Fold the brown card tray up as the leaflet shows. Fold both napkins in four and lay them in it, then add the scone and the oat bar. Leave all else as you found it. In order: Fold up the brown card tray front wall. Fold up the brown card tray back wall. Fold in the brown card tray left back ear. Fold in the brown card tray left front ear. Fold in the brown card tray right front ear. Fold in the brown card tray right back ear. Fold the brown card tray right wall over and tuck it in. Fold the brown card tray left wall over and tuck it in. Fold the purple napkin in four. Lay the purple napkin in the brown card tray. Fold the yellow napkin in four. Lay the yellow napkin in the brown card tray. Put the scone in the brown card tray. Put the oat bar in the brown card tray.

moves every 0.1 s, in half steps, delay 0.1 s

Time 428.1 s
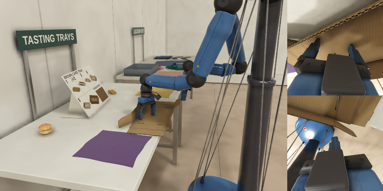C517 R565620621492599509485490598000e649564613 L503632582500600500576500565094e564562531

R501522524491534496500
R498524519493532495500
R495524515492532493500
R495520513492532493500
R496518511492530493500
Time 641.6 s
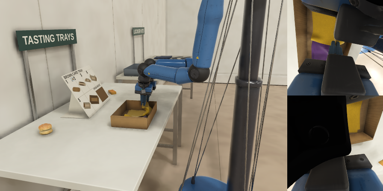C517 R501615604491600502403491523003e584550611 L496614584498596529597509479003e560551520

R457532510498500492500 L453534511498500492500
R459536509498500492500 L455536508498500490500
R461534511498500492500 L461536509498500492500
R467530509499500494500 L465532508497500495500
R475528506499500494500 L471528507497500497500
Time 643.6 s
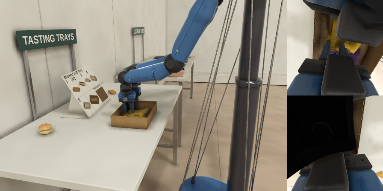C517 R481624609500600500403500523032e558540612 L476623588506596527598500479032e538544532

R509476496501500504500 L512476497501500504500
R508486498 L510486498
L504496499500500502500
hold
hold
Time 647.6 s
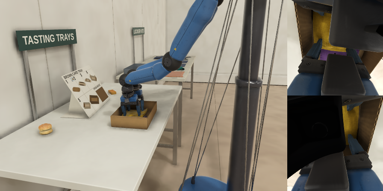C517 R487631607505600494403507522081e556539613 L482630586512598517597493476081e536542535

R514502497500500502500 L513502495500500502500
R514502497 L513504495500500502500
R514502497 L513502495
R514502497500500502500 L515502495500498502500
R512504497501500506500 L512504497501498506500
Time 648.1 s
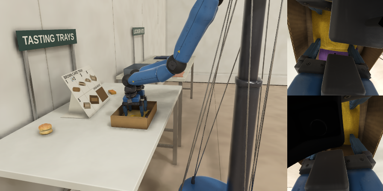C517 R490631606503600494403504522092e562543612 L485630585510598518597495477092e541545532

R508504498501500506500 L506506499502498508500
R502504500501500504500 L504506499501500506500
R500504500501500504500 L500504500501500504500
hold
hold
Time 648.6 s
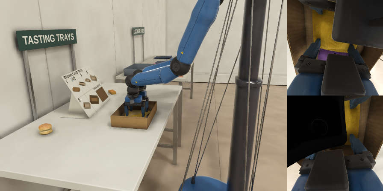C517 R491631606499600495403500522092e566544612 L486631585505598519597499477092e544546530

hold
R500494500 L502494500
R500482500 L502482500
R500464500 L500464500
R502450500 L500452500
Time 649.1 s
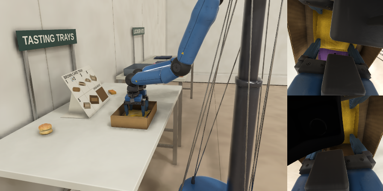C517 R491627606499600495403500522092e568545612 L486627584505598519597499477092e546547529

R502452500 L500454500
R500458500500502500500 L500460500
R498460500498514502500 L500460500500498500500
R496456501499526506500 L500458500500496500500
R497452503500532508500 L498452500500488502500
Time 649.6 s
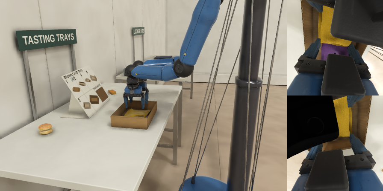C517 R490615606496600495405497532092e572547612 L486614584504598519598500479092e548548527

R497448505500532508500 L496448499503480503500
R492448518498534509500 L486450493505476503500
R489452531498534509500 L472452486505474503500
R485456542500534508500 L463456480505474503500
R481460550500534508500 L454458478505476503500
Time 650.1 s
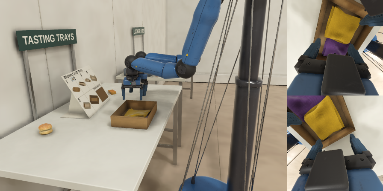C517 R488601613486599497421490561092e576548614 L480601581496597523600504501092e549549525

R478462556498534509500 L449462475505476503500
R479464560498534509497 L446462471505474503500
R477464563500534508500 L446464469505474503500
R478466565500536508500 L443466468503476503500
R477466569500536508495 L441466466503476503500
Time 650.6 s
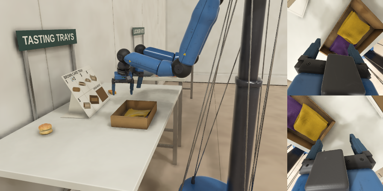C517 R482591630477597502447486584089e573547618 L465591573488596525597506525092e543547524

R477466571500534508497 L439466465505474503500
R477468571500534508500 L437470465505474503500
R475470571500534508500 L436470463505476503500
R475470571500534508500 L436468463503476505500
R476470573500534510497 L436470463503474505500
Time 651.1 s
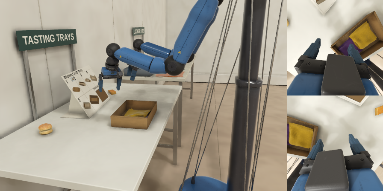C517 R475582649472595509478484596086e567544624 L448582563479594526588507548092e534544523

R476470575500534510500 L436472463505474503500
R478472575500534508500 L436470461505476503500
R478472573500534508500 L436472463503476503500
R476472573500534510496 L436474463503474503500
R478472573500534510500 L438472463505474505500
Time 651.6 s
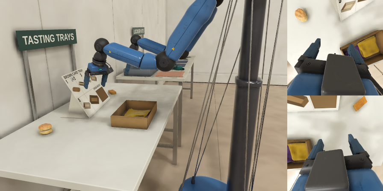C517 R468575670468593519512484598079e560539631 L430574553470593523573507568092e523538522

R479474570498536509500 L441472464505476505500
R481474568500536508500 L441472464505476505500
R480474566500534508497 L443474466505474503500
R480474564500534510500 L445476465503474503500
R481474562500534510500 L445476467503476503500
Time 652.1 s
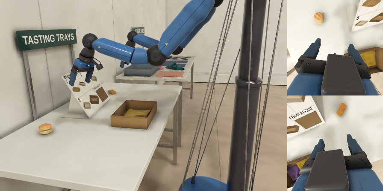C517 R462568689468590529545488588076e551532639 L413567543462590519554506584092e513531520

R483476559500534508500 L448476469505476505500
R485478559500534508497 L452478468505474505500
R486478555500534510500 L455480471505474503500
R487478550498534511500 L457478473505474503500
R488482546498534509500 L459480474503476503500
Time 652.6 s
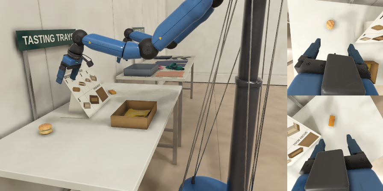C517 R458562705472588538572494569073e544523645 L400561535455588513532503595092e504522518

R490484545500534508497 L464482475503476503500
R490484539500534508500 L466484479505474505500
R493486532500532508500 L471486482505476505500
R496490519499520506500 L483492489502486502500
R499496506500506502500
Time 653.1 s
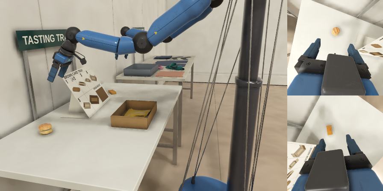C517 R455558714477587544589500545070e539514650 L391558530451587506512500599092e499516518

hold
hold
L502498500
hold
B501500500
B505500500
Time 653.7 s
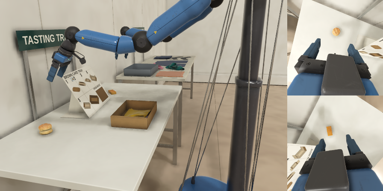C517 R455558715477586545589500545070e538514650 L391558530451587506512500599092e499516518

B511500500
B517500500
B521500500
B523500500
B525500500
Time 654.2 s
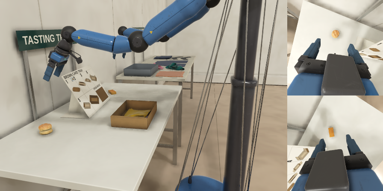C517 R448558717477586545589500545070e529514652 L384558532451587506512500599092e490516521

B525500500
B522500500
B519500500
B515500500
B510500500
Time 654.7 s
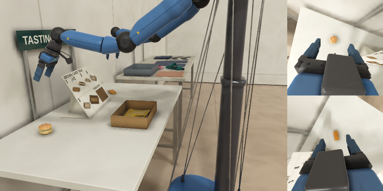C517 R435559721477587545589500545070e518514656 L372558536451587506512500599092e479516524

hold
hold
hold
hold
hold
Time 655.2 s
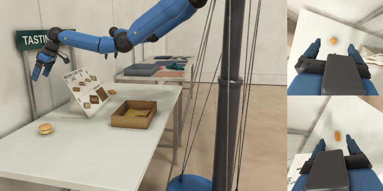C517 R434558721477586545589500545070e517514656 L370558536451587506512500599092e478516525

hold
hold
hold
hold
hold
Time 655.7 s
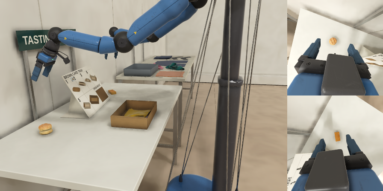C517 R434559721477586545589500545070e517514656 L370558536451587506512500599092e478516525

hold
R500504500 L500504500
R500514500e500514500 L500514500e500514500
R500524500e500528500 L500524500e500526500
R500532500e500536500 L500532500e500536500
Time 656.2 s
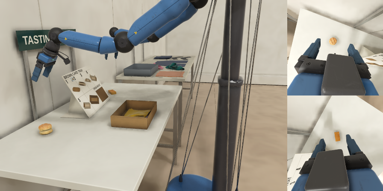C517 R434561721477586545589500545070e518517656 L370560536451587506512500599092e478519525

R500538500e500538500 L500538500e500540500
R500548500e500540500 L500548500e500542500
R502550500e500542500 L502550500e500542500
R502542500e500542500 L502544500e500542500
R500538500e500540500 L500538500e500540500
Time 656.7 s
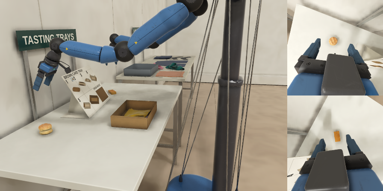C517 R434573721477586545589500545070e518528656 L370572536451587506512500599092e479531525

R500538500e500540500 L500538500e500540500
R500540500e500540500 L502540500e500540500
R502538500e500540500 L502538500e500540500
R502538500e500540500 L500540500e500540500
R500538500e500540500 L500538500e500540500
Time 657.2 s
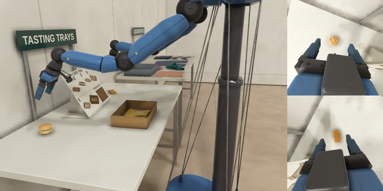C517 R434584721477586545589500545070e518539656 L370583536451587506512500599092e478542525

R500540500e500540500 L500538500e500540500
R500538500e500540500 L500538500e500540500
R500540500e500540500 L502540500e500540500
R500540500e500540500 L502540500e500540500
R502538500e500540500 L500540500e500540500
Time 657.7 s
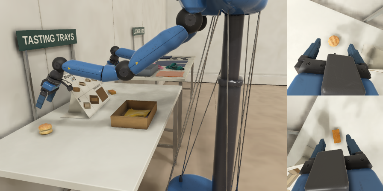C517 R434595721477586545589500545070e517550656 L370595536451587506512500599092e479553525

R502538500e500540500 L500538500e500540500
R500540500e500540500 L500538500e500540500
R500538500e500540500 L502538500e500540500
R500536500e500540500 L502536500e500540500
R502536500e500540500 L500536500e500540500
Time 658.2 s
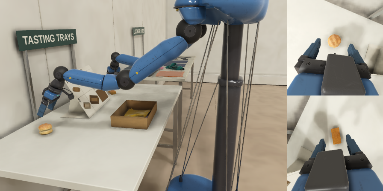C517 R434606721477586545589500545070e518561656 L370606536451587506512500599092e479564525

R502536500e500540500 L500538500e500540500
R500532500e500540500 L500532500e500538500
R500522500e498532500 L500522500e498532500
R500510500e500518500 L500510500e500518500
hold
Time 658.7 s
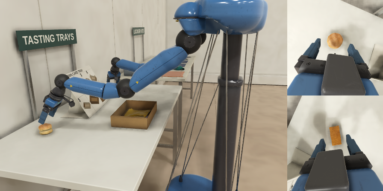C517 R434615721477586545589500545070e517570656 L370614536451587506512500599092e478573525

hold
L502500500
hold
R500502500
R500508500 L498506500
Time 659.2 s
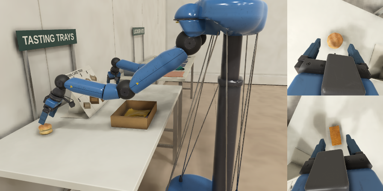C517 R434615721477586545589500545070e517570656 L370614536451587506512500599092e478573525

R498518502 L496518501
R497528507 L494528501
R496536509 L492536502
R496542509 L490540502
R496542509 L490542502
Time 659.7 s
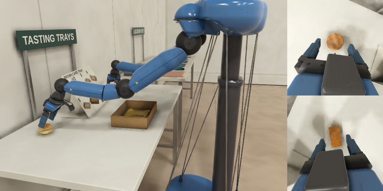C517 R433622723477586545589500545070e516568658 L369621537451587506512500599092e477571525

R496538509 L490540502
R495534507 L492532502
R497524505 L496522501
L498510500
hold
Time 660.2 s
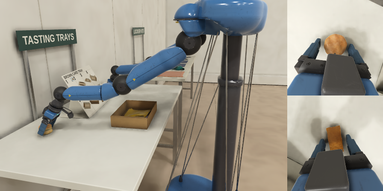C517 R432631725477586545589500545070e513561660 L366630537451587506512500599092e474566525

hold
R500500500500500500497 L502498500500500500497
hold
hold
hold
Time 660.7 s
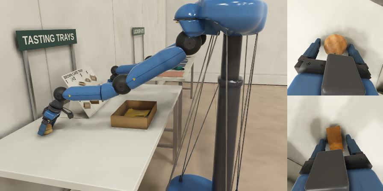C517 R432631725477586545589500545069e513561660 L366630537451587506512500599092e474567525

R502498500500500500497 L500500500
L500500500500500500497
R502500500500500500497
L500498500500500502497
R500500500500500500497
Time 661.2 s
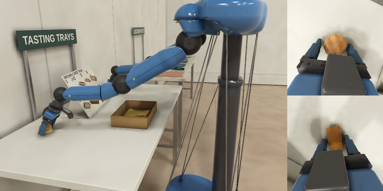C517 R432631725477586545589500545061e513561660 L366630537451587506512500599083e474567525

L502500500500500500497
R500498500500500500497
L500500500500500500497
R500500500500500500497
L500498500500500500497
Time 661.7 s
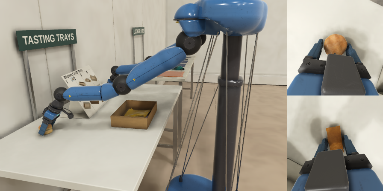C517 R432631725477586545589500545052e513561660 L366630537450587506512500599077e474567525

R500498500500500500497
L502498500500500500497
R502498500500500500497
L500500500500500500497
R500500500500500500497
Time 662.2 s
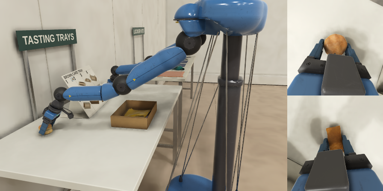C517 R432631725478587545589500545046e513561660 L367630537450587506512500599068e474567525

R500500500 L500500500500500500497
R500500500500500500497
hold
L500500500500500500497
hold
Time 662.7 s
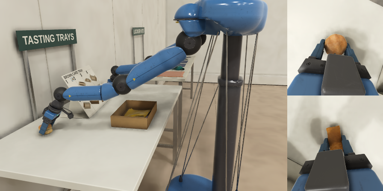C517 R432631725477586545589500545043e513561660 L366630537450587506512500599065e474567525

L500500500500500500497
hold
L500500500500500500497
hold
hold
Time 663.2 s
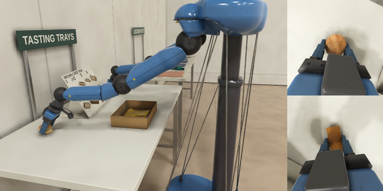C517 R432631725477586545589500545043e513561660 L366630537450587506512500599060e474567525

R502488500 L504480499500500500497
R504476499 L506460499
R504468499500498500500 L506448499
R504464499 L508442498500502500497
R505462497500494500500 L516440498500504500500
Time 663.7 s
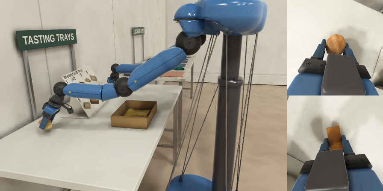C517 R433625725477587545589500546043e515565659 L368620537450587506513500599057e476570525

R505458497500488500500 L527442500500504500500
R507458496500486500500 L544452502500504500500
R511458495500488500500 L561460505500506500497
R518460490500488500500 L574472508500506500500
R526462486500488500500 L580480509500506500500
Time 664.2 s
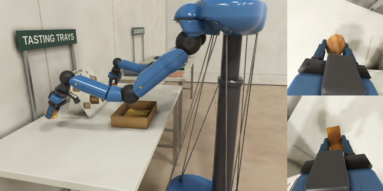C517 R435613723472587542583500556043e520572658 L381608538450586509517500598055e486582524

R535470482500488500500 L584488510500506498500
R543476480500486500500 L589492511500504498500
R546484477500486500500 L591496512500504500500
R548490475500488500500 L591498512500506500500
R549494470500488500500 L593500514500506498500
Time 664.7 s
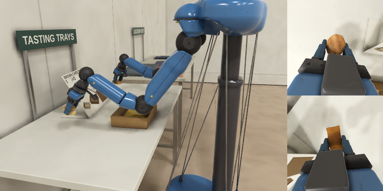C517 R447608717467586538575500566043e530584654 L405605541451586511522501597055e503595524

R549494470500488500500 L594500516502506498500
R546496467500486500500 L594502518502506500500
R544498461500486498500 L595502521500506500500
R541500456500488498500 L596500523500506498500
R537500455500488500500 L594500526
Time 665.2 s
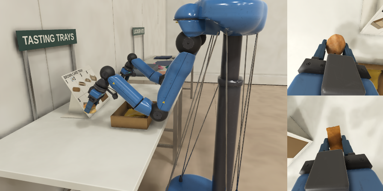C517 R460606707463586533566500575043e540594648 L432605546452586514528500596055e521604524

R534500451498486500500 L591502529500504500500
R532500450498486500500 L589504529500506500500
R530500450500488500500 L585504532500506498500
R527500449500488500500 L583504532500506498500
R525500447500486498500 L581504533500506500500
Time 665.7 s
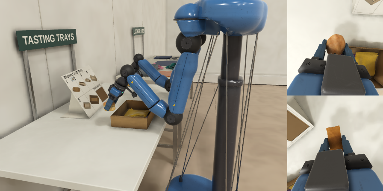C517 R468606693458586528556500583043e549600641 L456606554452586516532501595055e538608522

R523502446500486498500 L579508531502506500500
R519502448500488500500 L575512530
R519500448500488500500 L568516530500504498500
R518500451500486500500 L562524527
R516502453500486500500 L554532521
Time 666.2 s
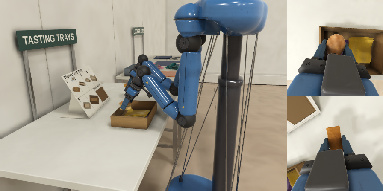C517 R474607679455586523545500589043e556604635 L475610563453587517536501593055e553609516

R516502453498488500500 L538542514
R516500455498488500500 L525548509
R515500458500486500500 L516548507
R513500460500486500500 L509544504
R512500464500486500500 L505538503
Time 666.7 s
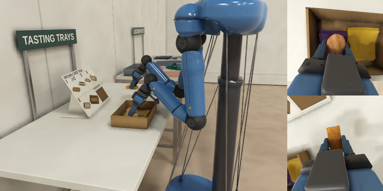C517 R478607666453586517533500594043e562606630 L482622565453587517536500593055e562608507

R511500467500488498500 L502532502
R509500469500488500500 L502524500
R510500473500488500500 L502518500
R507500484500492500500 L500508500
hold
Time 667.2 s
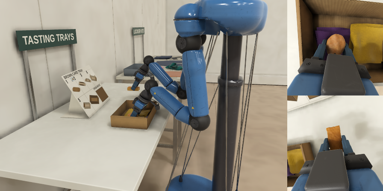C517 R481607659451587512523499597043e566607628 L482628565454587518536500593055e564607505

hold
hold
hold
L502500500500500500529
hold
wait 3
